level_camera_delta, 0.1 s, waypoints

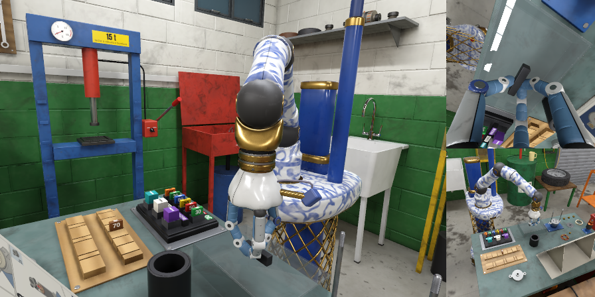R 59 265 412, 1 100 2, -81 2 -58, 7, tips 0 -20 145, 7 5 143, -4 5 145. Base. Camera 335, 1 21 98, 100 -3 0

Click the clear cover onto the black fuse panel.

R500451500500499500514t500527484i474485477m529481471 B501501500
